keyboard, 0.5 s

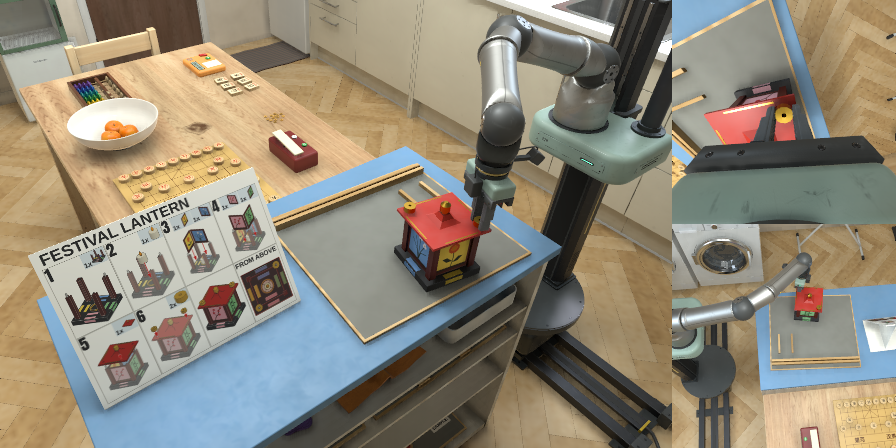R 302 699 839, 0 100 0, 29 0 -96, 23. Base. Camera 858, 0 65 76, 100 -1 0

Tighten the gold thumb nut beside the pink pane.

> e61 x23
